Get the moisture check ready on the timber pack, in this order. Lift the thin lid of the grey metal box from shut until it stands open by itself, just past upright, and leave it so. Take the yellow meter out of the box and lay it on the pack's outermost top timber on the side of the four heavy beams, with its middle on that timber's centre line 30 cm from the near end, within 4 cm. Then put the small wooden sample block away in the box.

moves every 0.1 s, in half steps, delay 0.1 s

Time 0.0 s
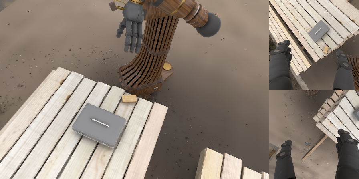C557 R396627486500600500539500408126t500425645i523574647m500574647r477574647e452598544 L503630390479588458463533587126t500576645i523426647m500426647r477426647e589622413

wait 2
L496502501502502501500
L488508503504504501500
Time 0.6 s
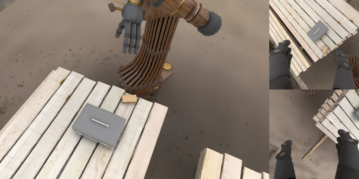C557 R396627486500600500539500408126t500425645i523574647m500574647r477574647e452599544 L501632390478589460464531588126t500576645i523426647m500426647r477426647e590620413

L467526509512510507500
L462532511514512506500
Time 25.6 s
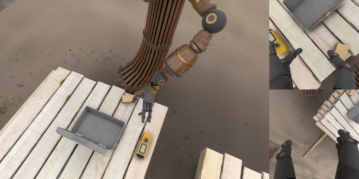C557 R396595486500600500539500408126t500425645i523574647m500574647r477574647e452567544 L526738374457586473462509592073t500548645i523397629m500457647r477397629e595619416

L485520565498526509500e534542532
L486520560498526509500e530544533
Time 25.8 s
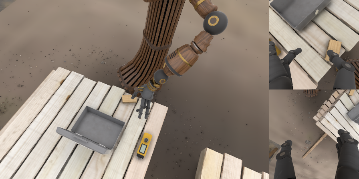C557 R396595486500600500539500408126t500425645i523574647m500574647r477574647e452567544 L524740381451584477471509595074t500547645i523397629m500456647r477397629e599623419

Re502496501 L486520560498524509500e529544535
L486520560496524509500
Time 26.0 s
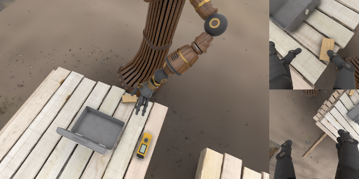C557 R396595486500600500539500408126t500425645i523574647m500574647r477574647e452567544 L522743390446582483481509598074t500547645i523397629m500456647r477397629e604631425

L490516551496520507500
L493510535497514505500
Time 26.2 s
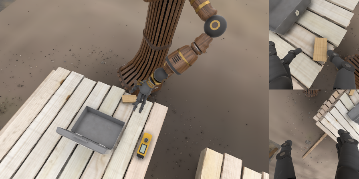C557 R396595486500600500539500408126t500425645i523574647m500574647r477574647e452566544 L521745394443581485487509599074t500547645i523397629m500456647r477397629e606633427

L495506520499510502500
hold
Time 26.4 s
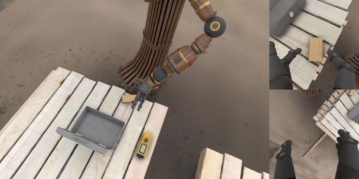C557 R396595486500600500539500408126t500425645i523574647m500574647r477574647e452566544 L520746398441580487492510599074t500547645i523397629m500456647r477397629e607636430

hold
hold
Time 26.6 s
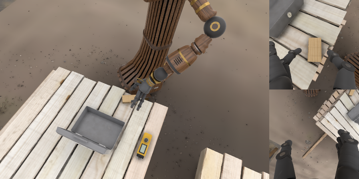C557 R396595486500600500539500408126t500425645i523574647m500574647r477574647e452566544 L520746398440579488493510599074t500547645i523397629m500456647r477397629e607637431

L500502500m500501500
L500516500500498500500t500498500m500505500r500501501
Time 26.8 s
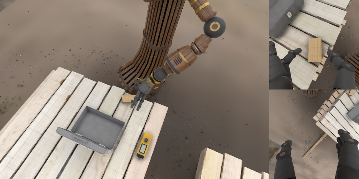C557 R396595486500600500539500408126t500425645i523574647m500574647r477574647e452566544 L520746398441579488493510599074t500547645i523397629m500456647r477397629e607637430

L496532499500496500500t500487499i500504503m500520497r500503503
L491536498500496500500t500497500i500500501m500505500r500501500
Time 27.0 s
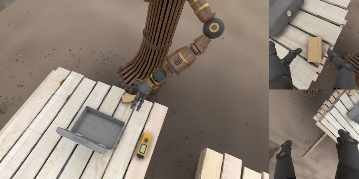C557 R396595486500600500539500408126t500425645i523574647m500574647r477574647e452566544 L520749398441579487492510599070t500546645i523398629m500459647r477397629e608640432

L489532499i500499499m500496500
L489526499r500498498
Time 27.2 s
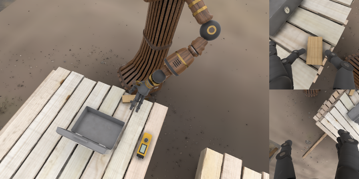C557 R396595486500600500539500408126t500425645i523574647m500574647r477574647e452566544 L518753398441579487491510599058t500541645i523399630m500466646r477400631e607647437

L491522498r500498498
L496512499
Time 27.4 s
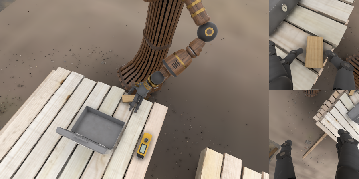C557 R396595486500600500539500408126t500425645i523574647m500574647r477574647e452566544 L517755398441579487491510599066t500543645i523398629m500460646r477401632e606652439

hold
hold
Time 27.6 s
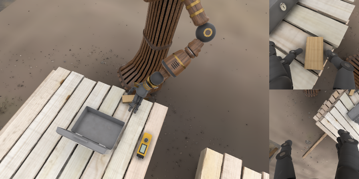C557 R396595486500600500539500408126t500425645i523574647m500574647r477574647e452566544 L517756398441579487491510599067t500543645i523398629m500459646r477402633e606654441

Lr500497498
Lt500496500m500504500r500495496
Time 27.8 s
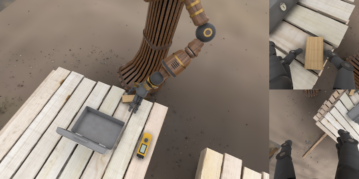C557 R396595486500600500539500408126t500425645i523574647m500574647r477574647e452566544 L517756398441579487491510599067t500543645i523398629m500459646r477402633e605654441

Lt500488500m500512500
Lm500512500
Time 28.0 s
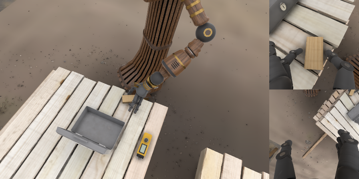C557 R396595486500600500539500408126t500425645i523574647m500574647r477574647e452566544 L517756398441579487491509599064t500542645i523398629m500461646r477399631e605654441

Lt500493500m500501500
Lt500492499i500502502m500512498r500500499
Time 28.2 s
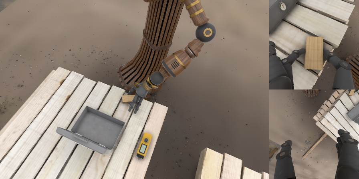C557 R396595486500600500539500408126t500425645i523574647m500574647r477574647e452566544 L517756398441579487491510599049t500535645i523398629m500468646r477399630e605654441

Lt500482495i500504504m500528491r500503502
Lt500471490i500506505m500542482r500505504
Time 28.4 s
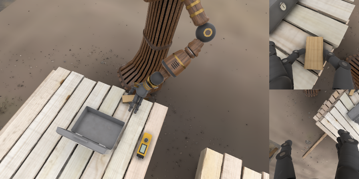C557 R396595486500600500539500408126t500425645i523574647m500574647r477574647e452566544 L517756398441579487491510599046t500533645i523398630m500470646r477400632e606654441

Lt500469488i500506505m500542480r500505504
L500496500t500470489i500506505m500542481r500504503
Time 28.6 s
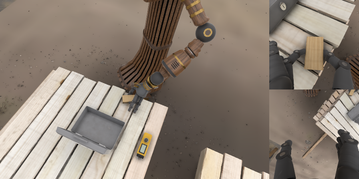C557 R396595486500600500539500408126t500425645i523574647m500574647r477574647e452566544 L517757398441579487491510599043t500532644i523403634m500471646r477407637e606654441

L497480497t500472490i500506505m500541482r500503502
L494464493500498500500t500473491i500507505m500540483r500502501
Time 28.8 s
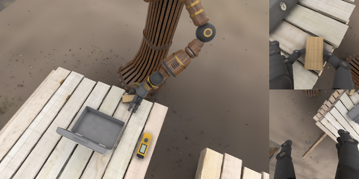C557 R396595486500600500539500408126t500425645i523574647m500574647r477574647e452566544 L517756397441579487491510599043t500532644i523405635m500471646r477409639e606654441

L485462485500488500500t500474492m500539484r500501500
L475468478500480500500m500538485
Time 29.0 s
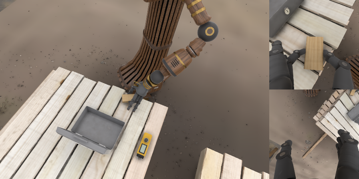C557 R396595486500600500539500408126t500425645i523574647m500574647r477574647e452566544 L516752396441580486489510599043t500532644i523409639m500471646r477413641e606650438

L469474471500476500500t500475492i500504502m500537485
L466476468502472501500
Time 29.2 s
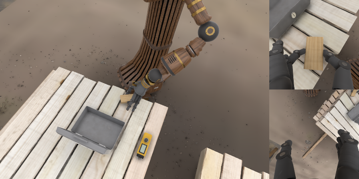C557 R396595486500600500539500408126t500425645i523574647m500574647r477574647e452566544 L513749393443580481481510598044t500532644i523411640m500471646r477416643e605648436

L463476465501468502500i500504502
L460474462500464500500i500505503
